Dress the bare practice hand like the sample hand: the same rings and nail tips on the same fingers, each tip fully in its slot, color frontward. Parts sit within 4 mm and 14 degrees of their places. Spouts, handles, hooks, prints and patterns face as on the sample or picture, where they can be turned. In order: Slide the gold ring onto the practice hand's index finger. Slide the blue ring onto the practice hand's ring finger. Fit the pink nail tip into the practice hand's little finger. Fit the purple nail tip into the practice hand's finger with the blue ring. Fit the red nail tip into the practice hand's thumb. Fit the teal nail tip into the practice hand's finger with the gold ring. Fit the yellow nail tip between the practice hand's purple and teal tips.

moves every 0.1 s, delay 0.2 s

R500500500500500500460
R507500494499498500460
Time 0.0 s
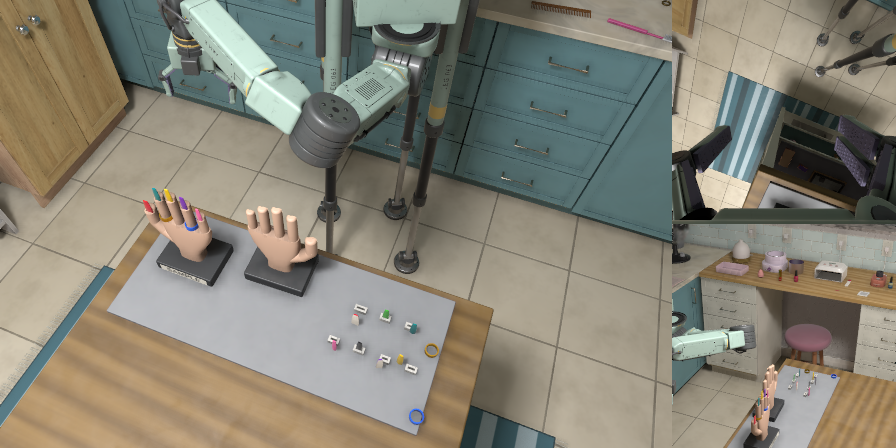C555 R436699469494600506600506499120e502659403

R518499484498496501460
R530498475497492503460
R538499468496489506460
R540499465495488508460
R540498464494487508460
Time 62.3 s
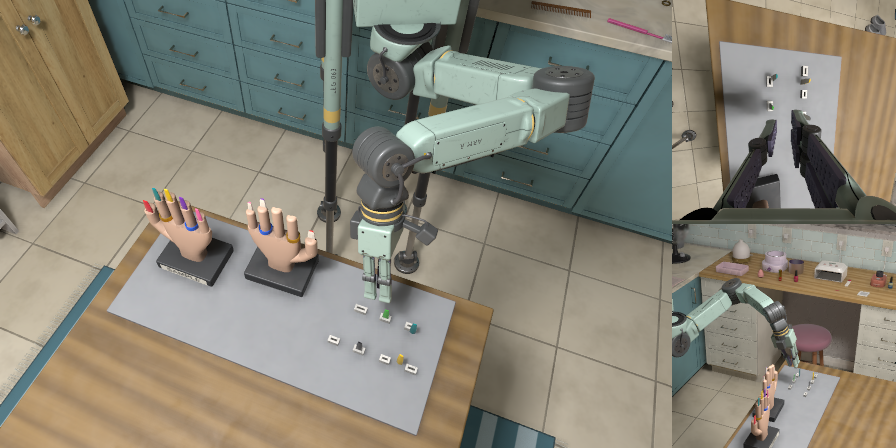C555 R526701355504594467464471411018e600655418

R519510490507497485500
R515509491504498487500
R511507493502499491500
R508505495501500495500
R505502498
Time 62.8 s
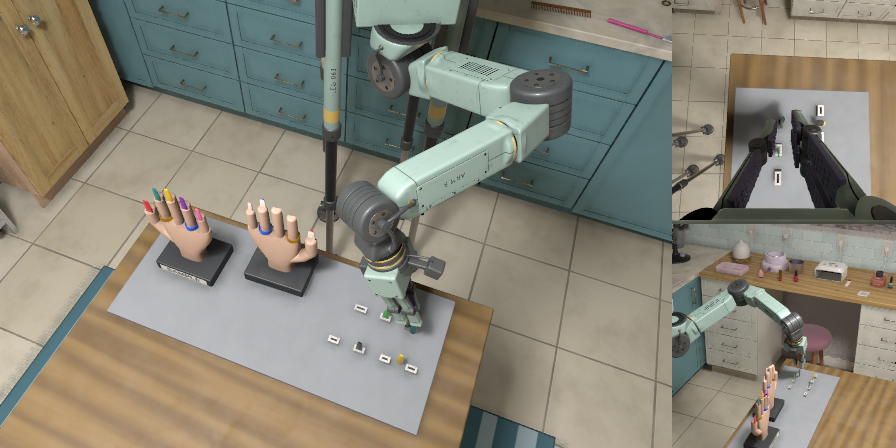C555 R539709347536592484464498407018e589652410

hold
hold
hold
R499507500500499500500
R499513500
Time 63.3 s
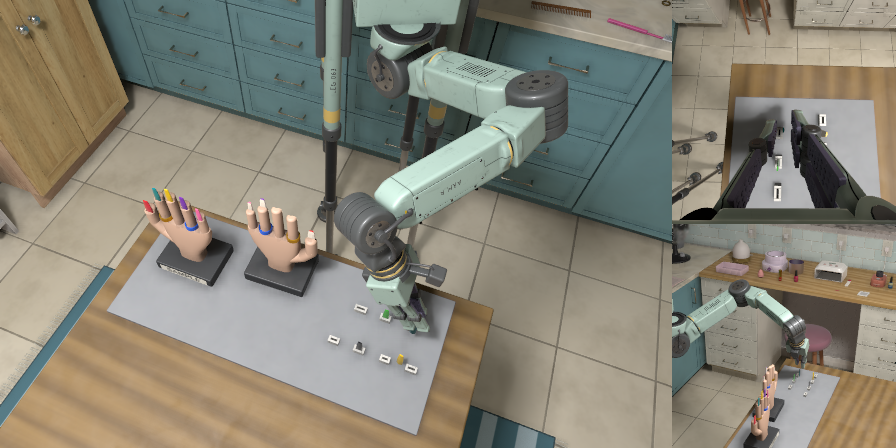C555 R541711345540591485464500407018e588652410

R500515500
R500512500
R500509500
R500506500
R500503500
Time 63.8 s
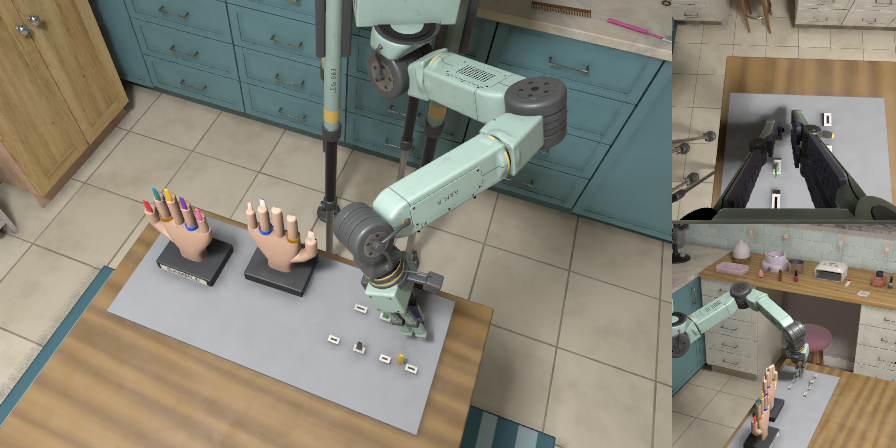C555 R541716345540590485465500406018e588654408

R500501500
hold
hold
R500500500500500500482
hold
hold
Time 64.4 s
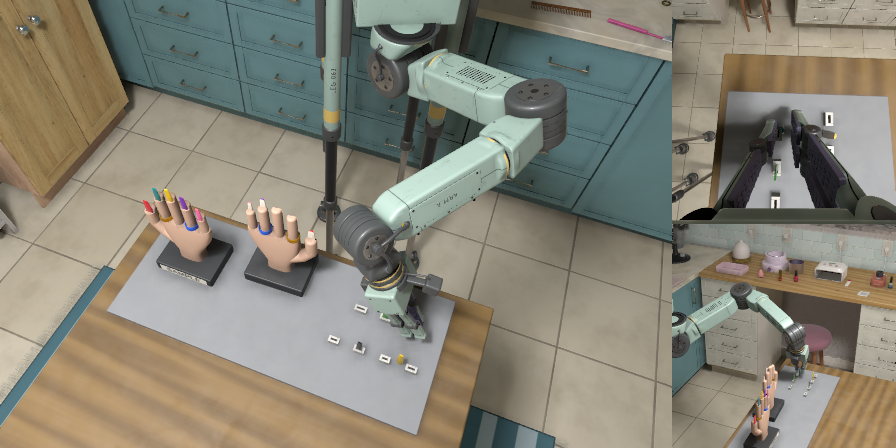C555 R541718345540591485465500406018e589655408

hold
hold
hold
hold
hold
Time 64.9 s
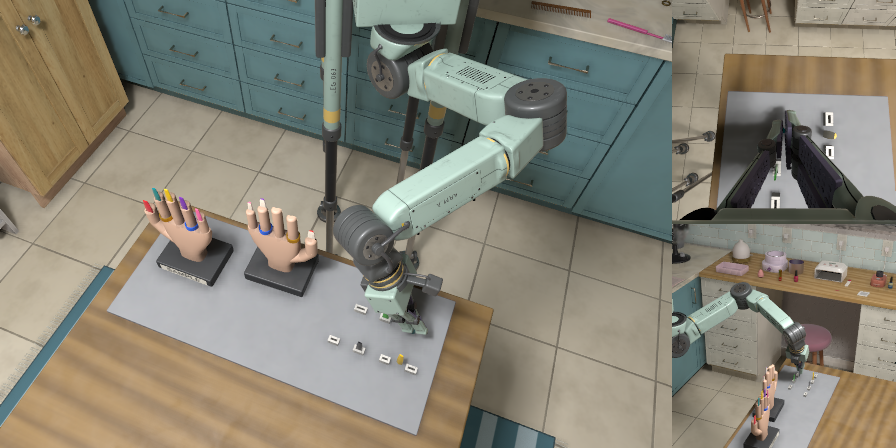C555 R541718345540591485465500406002e589655408

R499493501501502501500
R497480502502506502500
R493471504504516505500
R487472507506529508500
R484476510505537510500e522505514
R482477511501541510500e526510516
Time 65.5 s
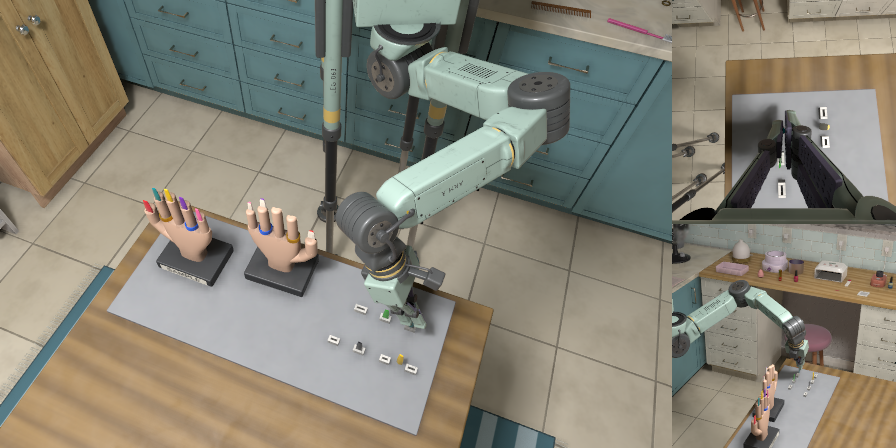C555 R539710346534592484454501411002e590652411

R481479510497541507500e523510515
R480479510493542503500e520510514
R480480511492541498500
R480479512491541494500
R479479512492541491500
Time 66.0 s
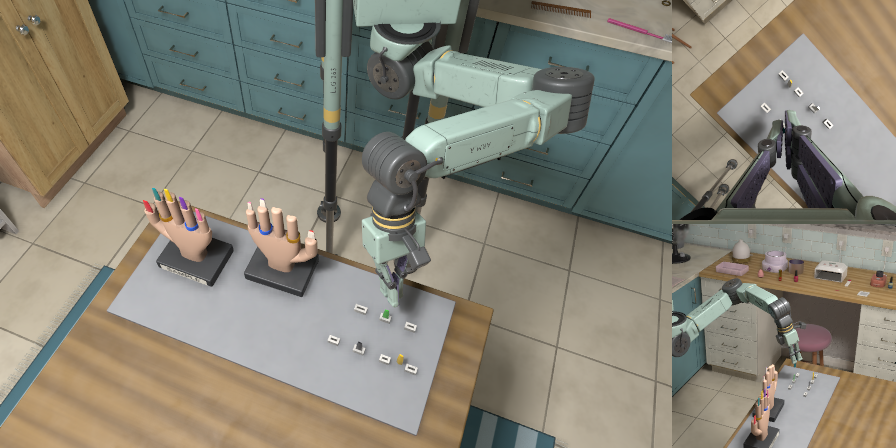C555 R531699351506595470409493459002e602656419

R480479512494540488500
R480479513498539486500
R480479513502539485500
R480480513505540487500
R480480514508541490500e481501482
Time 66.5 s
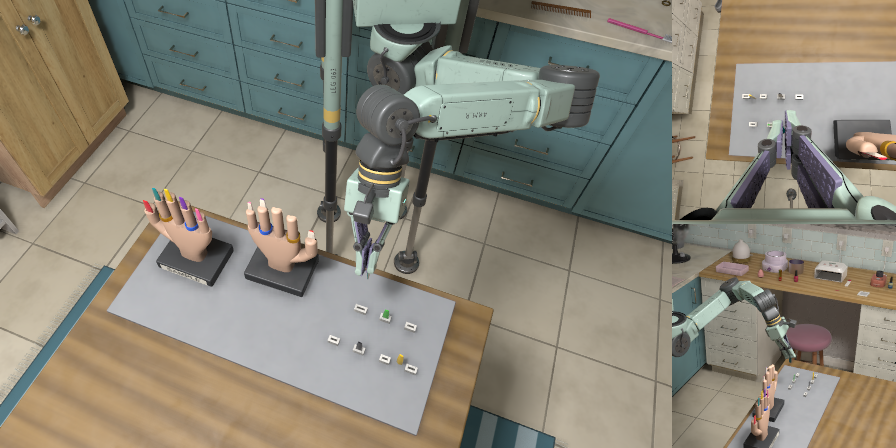C555 R518686359491591459410510542002e603655420

R481480513510540494500
R481480513512540499500
R481481513512541504500
R481482513511540508500e484508486
R482483512508536511500e487506489
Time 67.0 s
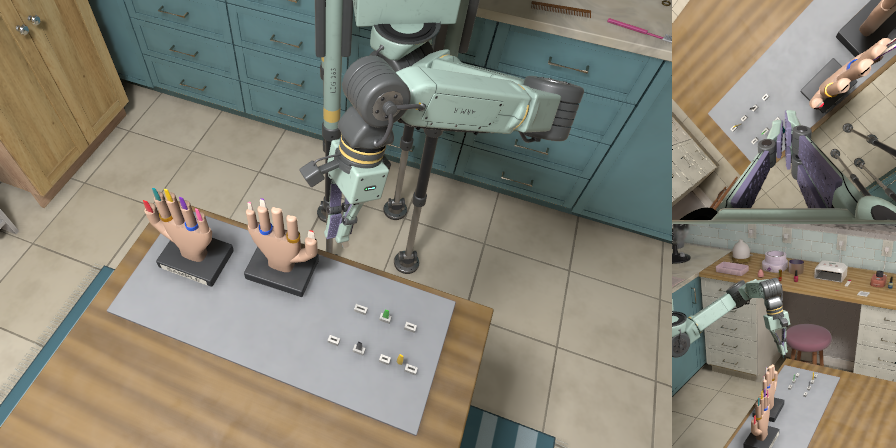C555 R508674366481597483466510593002e593655411

R485485510504530512500e492504493
R488487508501523510500e496500498
R491490506499515507500e496499498
R494494504499509504500
R497498502
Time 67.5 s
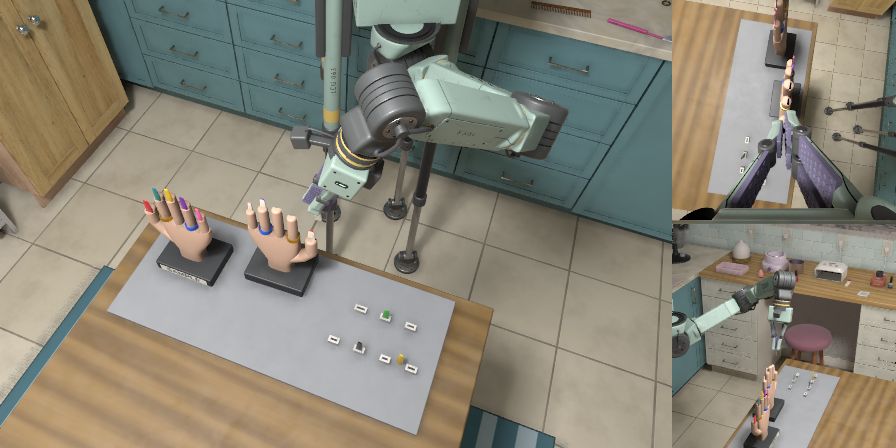C555 R499666372463592512527498596002e586658406

hold
hold
R493502503
R486505506
R483507507500500500500
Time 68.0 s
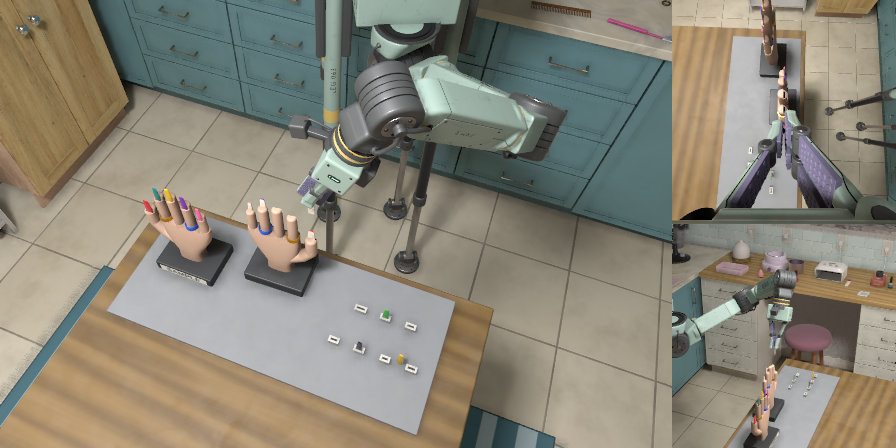C555 R498664374460591514534500594002e585658405

R485507506
R489509505
R493511503
R496510501
R499507500
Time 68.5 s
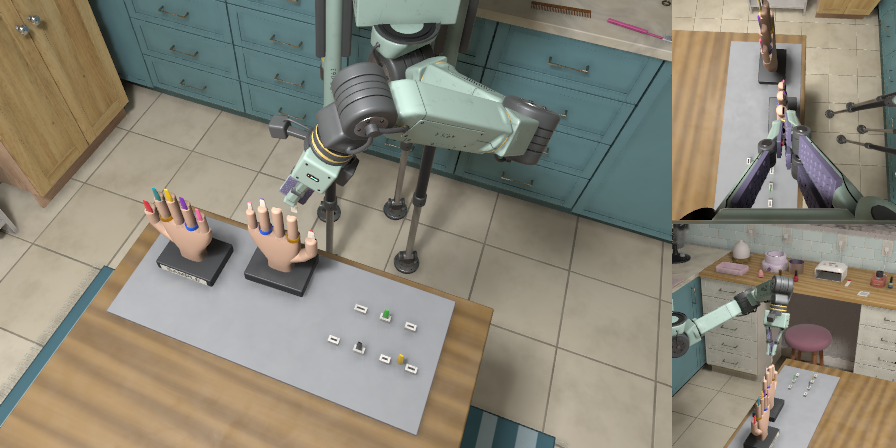C555 R491667377460591514534500594002e583659403

R500505500
R500504499
R500504499
R500504499
R500504500
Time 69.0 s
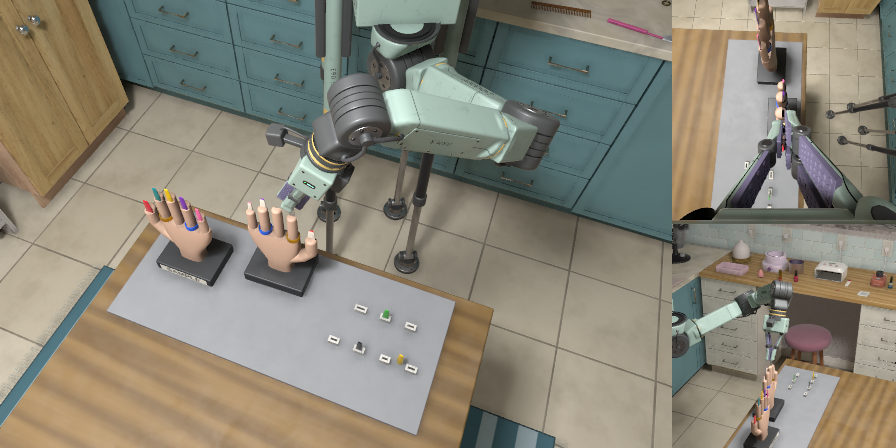C555 R489672377460591514534500594002e583661403

R500504500
hold
hold
R499500500
R499497500
hold
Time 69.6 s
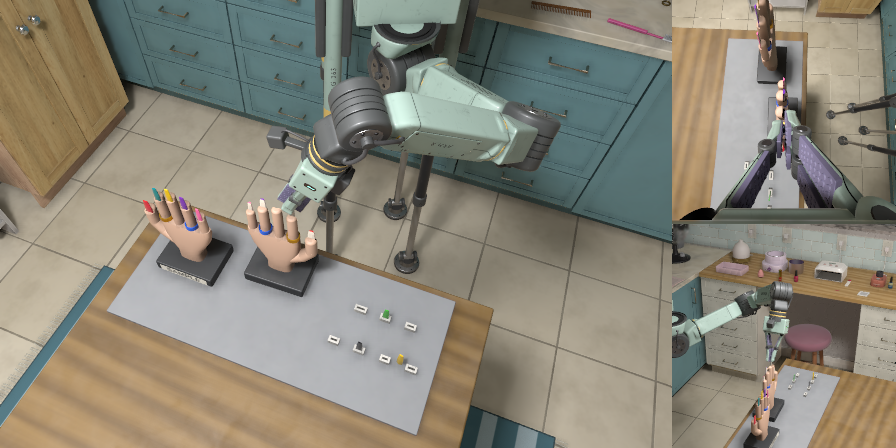C555 R489672377460591514534500594002e584662403

R499498501
R499501500
R499503499
R500504500
R500505500
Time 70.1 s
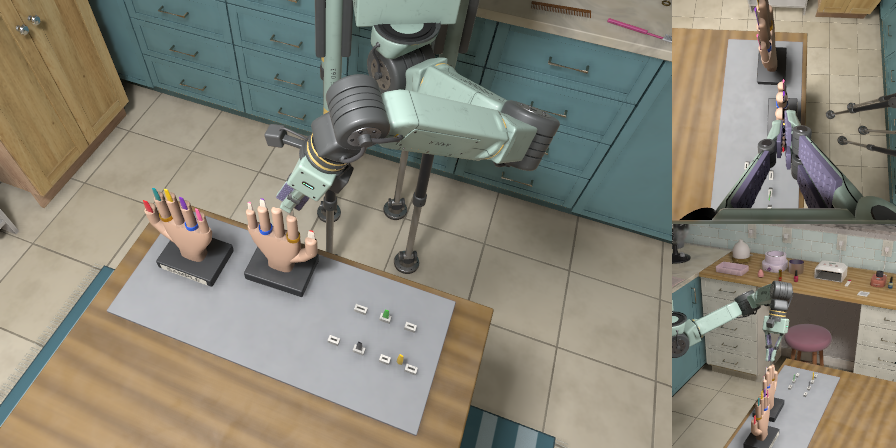C555 R489672377460591514534500594002e583661403

R500505500
hold
hold
R500501500
R500497500
R501497499
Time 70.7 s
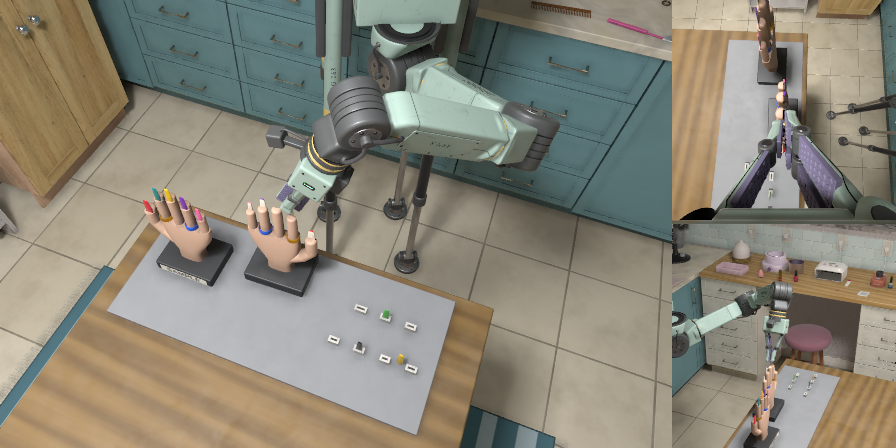C555 R489672377460590514534501594002e584662403

R503499499
R502502499
R501504500
R500505500
R500504500
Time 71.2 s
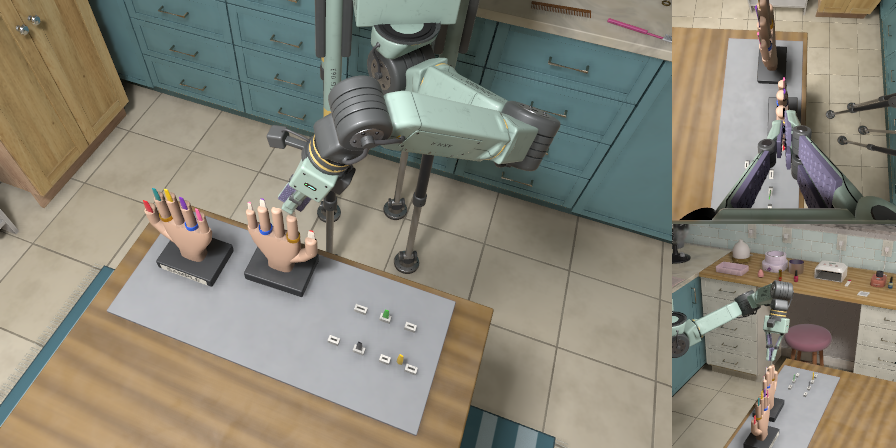C555 R490672377460591514534500594002e584661403

hold
hold
R500510500
R500517500
R500515499
R500510499
